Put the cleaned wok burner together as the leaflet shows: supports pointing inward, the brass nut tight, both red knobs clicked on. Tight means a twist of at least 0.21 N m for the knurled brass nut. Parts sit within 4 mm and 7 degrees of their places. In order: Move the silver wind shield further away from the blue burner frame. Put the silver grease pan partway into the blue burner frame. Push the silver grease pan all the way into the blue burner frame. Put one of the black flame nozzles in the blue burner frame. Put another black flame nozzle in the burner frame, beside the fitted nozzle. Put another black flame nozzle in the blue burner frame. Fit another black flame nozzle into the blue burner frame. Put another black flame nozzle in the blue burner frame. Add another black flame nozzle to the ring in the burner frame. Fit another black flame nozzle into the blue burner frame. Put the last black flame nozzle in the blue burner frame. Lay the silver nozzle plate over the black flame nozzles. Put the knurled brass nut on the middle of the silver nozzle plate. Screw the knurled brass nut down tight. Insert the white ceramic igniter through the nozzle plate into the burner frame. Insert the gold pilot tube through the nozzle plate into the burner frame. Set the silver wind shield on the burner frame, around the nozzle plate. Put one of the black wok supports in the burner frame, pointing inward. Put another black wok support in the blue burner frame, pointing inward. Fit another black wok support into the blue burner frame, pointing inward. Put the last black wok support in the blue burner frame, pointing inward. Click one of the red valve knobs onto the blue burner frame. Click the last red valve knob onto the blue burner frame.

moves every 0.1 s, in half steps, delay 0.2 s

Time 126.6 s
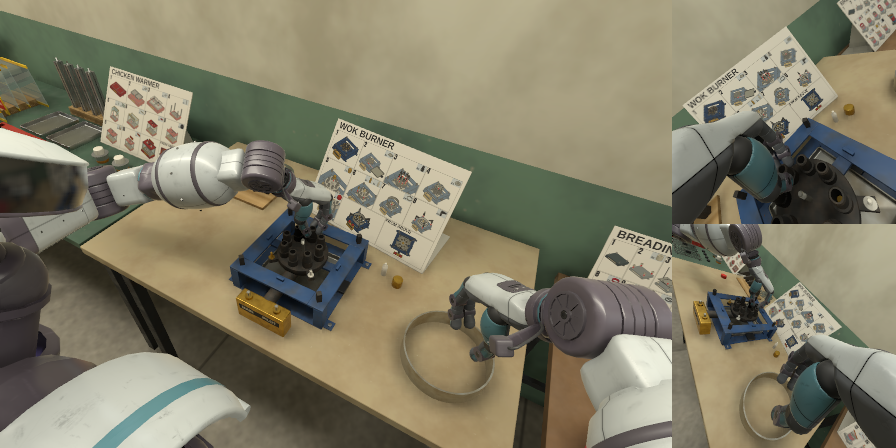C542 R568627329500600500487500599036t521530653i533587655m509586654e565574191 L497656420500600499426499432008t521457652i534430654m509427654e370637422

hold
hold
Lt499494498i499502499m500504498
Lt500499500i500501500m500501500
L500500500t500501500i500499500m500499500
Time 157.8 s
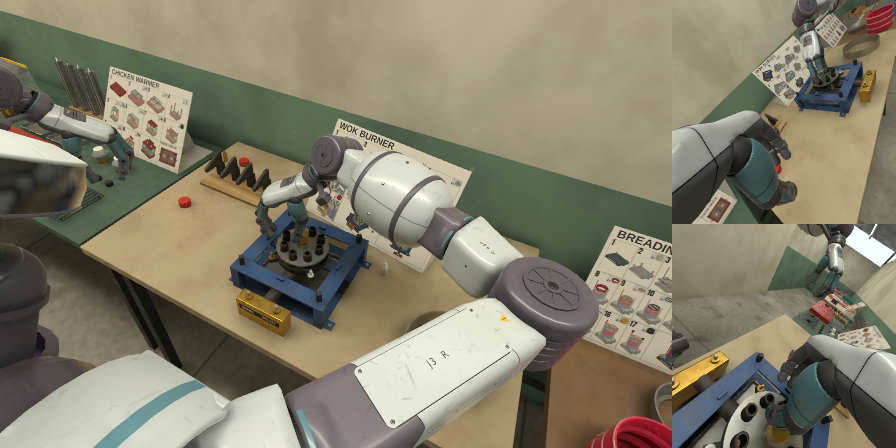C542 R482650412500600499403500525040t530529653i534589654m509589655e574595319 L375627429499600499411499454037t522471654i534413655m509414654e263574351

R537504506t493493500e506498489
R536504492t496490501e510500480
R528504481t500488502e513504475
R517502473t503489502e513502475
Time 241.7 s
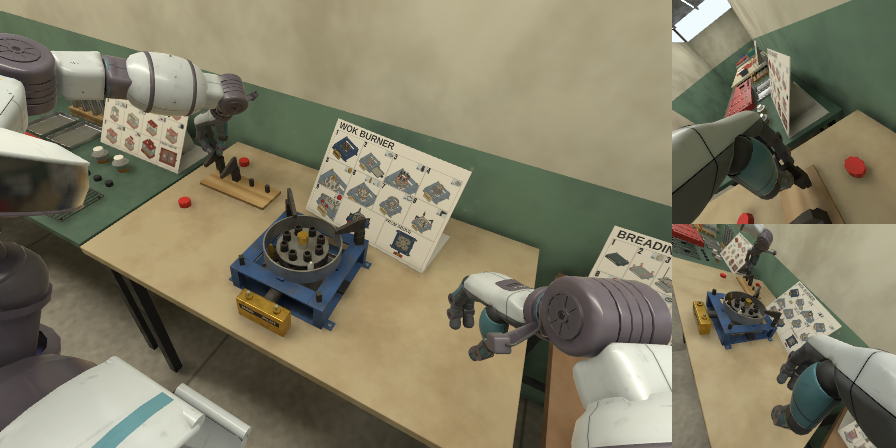C542 R567627329500600499488501599036t521530653i534586654m509587654e568595194 L415657512501600500589499454005t522455653i534429654m509430655e355571428

L508402477500538500500e448454478
L520414452500540500500e448454475
L532442426500540500500
L540466410500540500500
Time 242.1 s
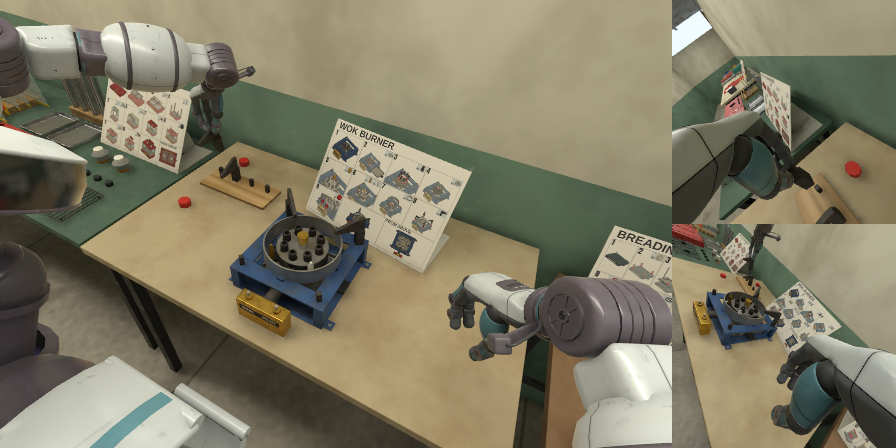C542 R567627329500600499488501599036t521530653i534586654m509587654e568595193 L416636509501600500577499436005t522455653i534429654m509430655e348561425

L542488402499538502500
L544496403499538502500e464488483
L545500401498540499500e467492485
L546498400498540499500e467508490
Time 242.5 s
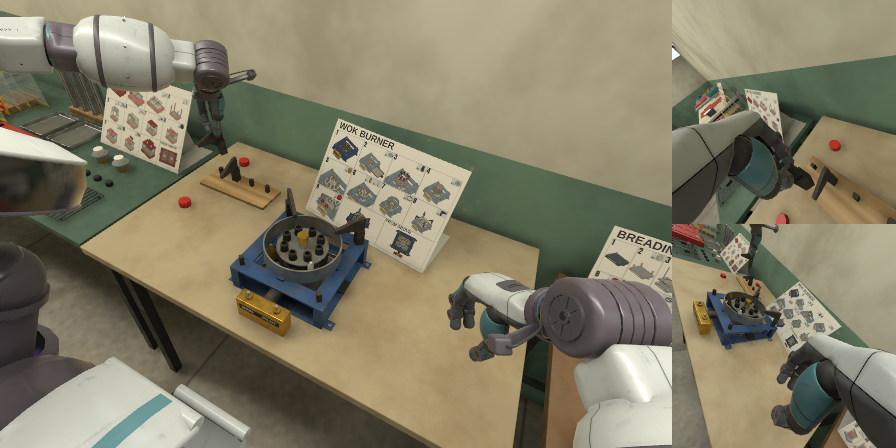C542 R567627329500600499488501599036t521530653i534586654m509587654e567595193 L424630491500600501556501417005t522455653i534429654m509430655e338557420

L544500399498538499500e469524495
L545500401498538499500
L544500403498540499500
L545498401498540499500e489498494
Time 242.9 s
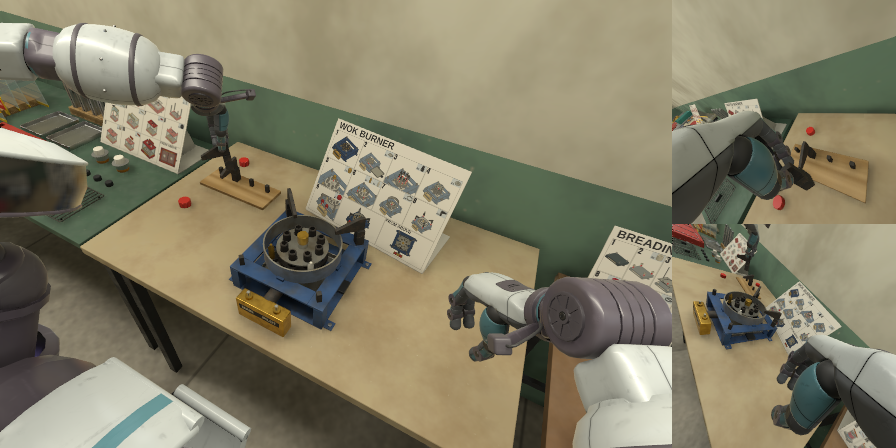C542 R567627329500600499488501599036t521530653i534586654m509587654e568595194 L433630471500600501532501405005t522455653i534429654m509430655e331557418

L546498400498540499500e496494495
L546498400498540499500e499494497
L546500402498540499500e503494499
L548500403498538499500e510494503
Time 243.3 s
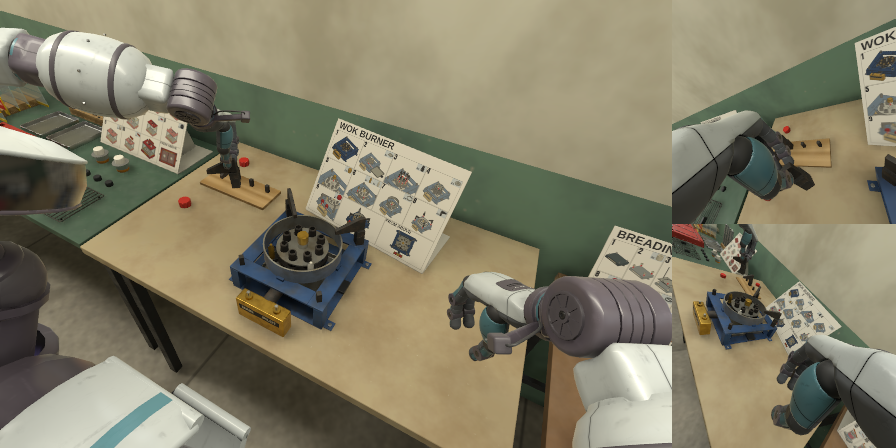C542 R567627329500600499488501599036t521530653i534586654m509587654e568595194 L442630451500600502504502400005t522455653i534429654m509430655e329558417

L553500406498538499500e520490506
R500500500 L560500407496540498500e532490508
L566498413496540498500e537488510
L569498414498540499500e547490513
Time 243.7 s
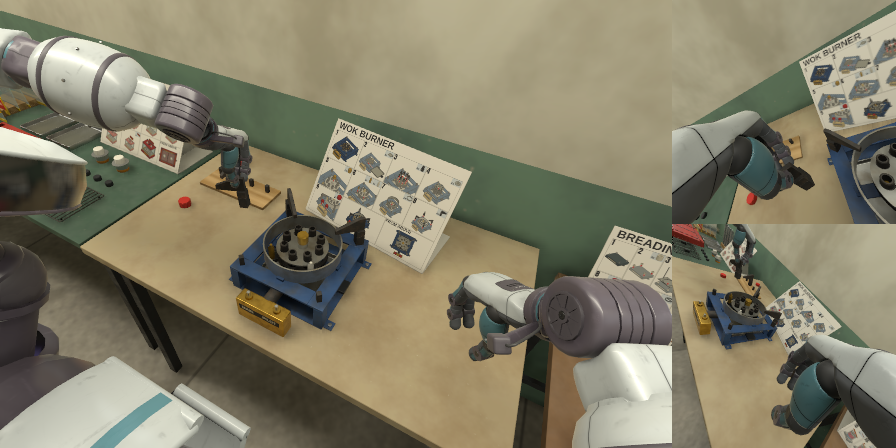C542 R567627329500600499488501599036t521530653i534586654m509587654e568595194 L451630432501600502477502403005t522455653i534429654m509430655e331556418

L574500419498540499500e555490515
L576500423498540499500e562488514
L580498424498540499500e566492516
L580498424498540499500e570490514
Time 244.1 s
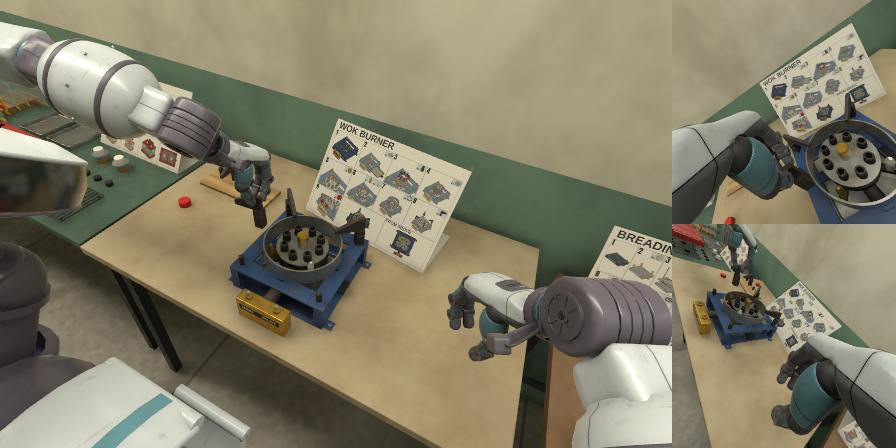C542 R567627329500600499488501599036t521530653i534586654m509587654e568595194 L465630415501600501451502413005t522455653i534429654m509430655e341554420

L580500424496540498500e570494512
L580498424497540496500e571496510
L581500423497540496500e574496509
L580500424499538497500e579496508
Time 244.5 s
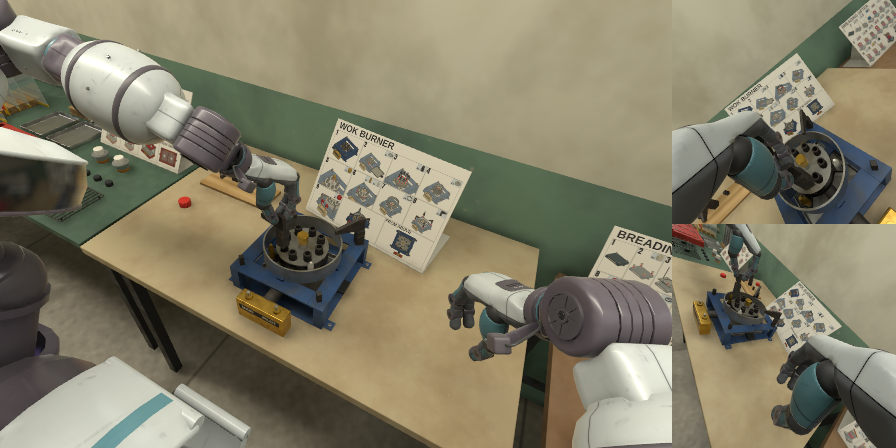C542 R567627329500600499488501599036t521530653i534586654m509587654e568595194 L481630400502600501429502430005t522455653i534429654m509430655e355551423

L580502424498538499500i498508497m500510495e582500507
L576506427496538498500e580504503
L564520441496536498500
L546536459499530497500
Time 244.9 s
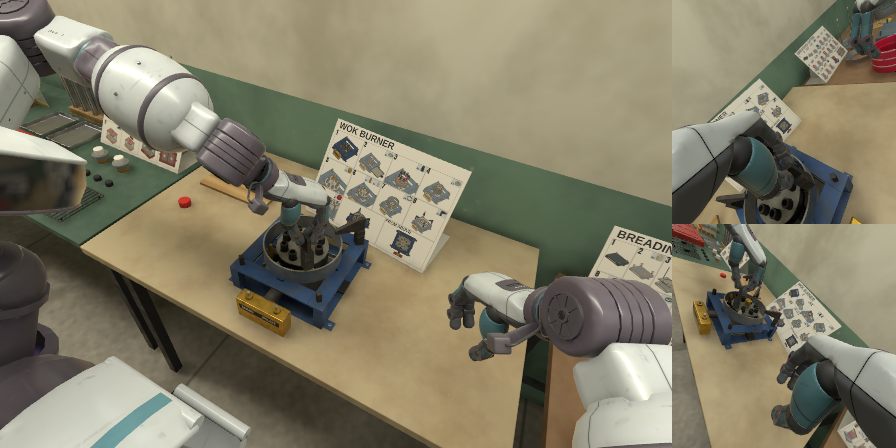C542 R567627329500600499488501599036t521530653i534586654m509587654e568595194 L497630384502600500412502452005t522455653i534429654m509430655e371550424

L524542481499520497500
L508540493496510498500
L502522501
L500508500
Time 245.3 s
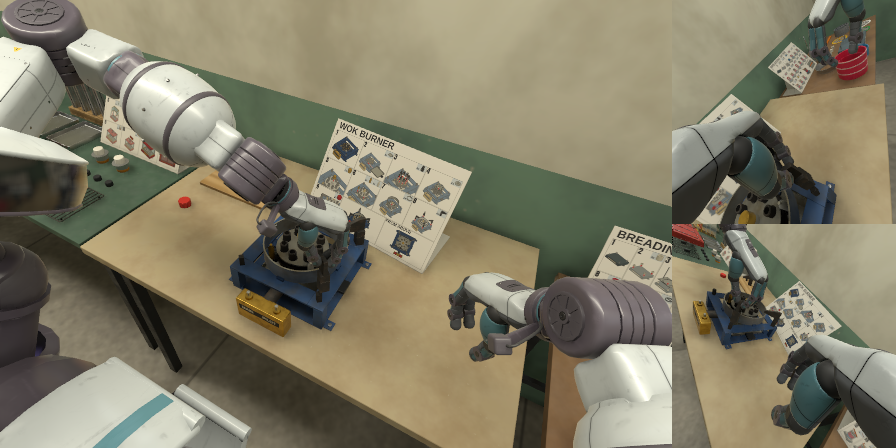C542 R567627329500600499488501599036t521530653i534586654m509587654e568595194 L505637377503600499405502469005t522455653i534429654m510430655e381554426

hold
hold
hold
L500496500
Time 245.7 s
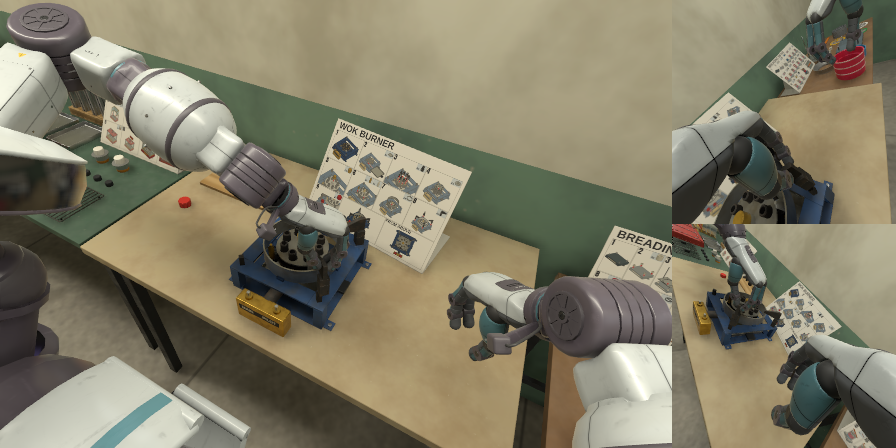C542 R567627329500600499488501599036t521530653i534586654m509587654e568595194 L505639377503600498405502469005t522455653i534429654m510430655e381557427

L500492500502500501500
L494494495506500501500e505484496
L488500489509500500500e508482493
L489502490508500502500e505492498
L496500495504500502500e502498501
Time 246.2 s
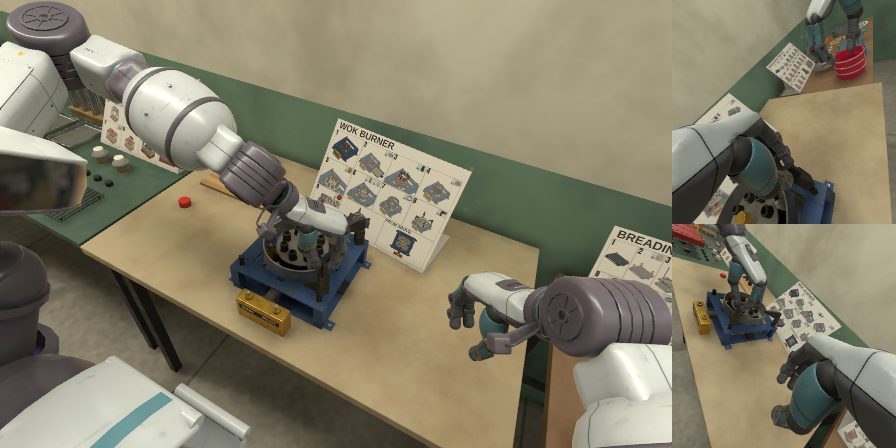C542 R567627329500600499488501599036t521530653i534586654m509587654e568595193 L504638377503600499405502469005t522455653i534429654m510430655e382556426

Le503498499
hold
L500500500
hold
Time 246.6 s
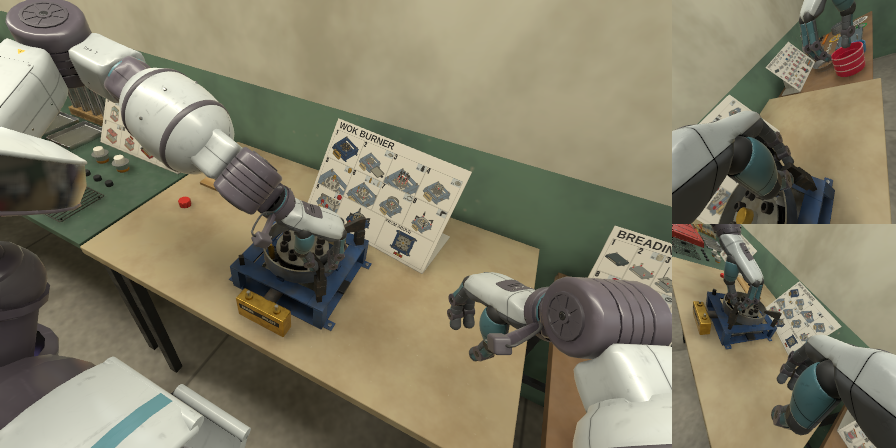C542 R567627329500600499488501599036t521530653i534586654m509587654e568595193 L503639376502600503405503469005t522455653i534429654m510430655e383555426

hold
L498500499502502501500
L498504499
L498508499i498507497m498511494
L499510497
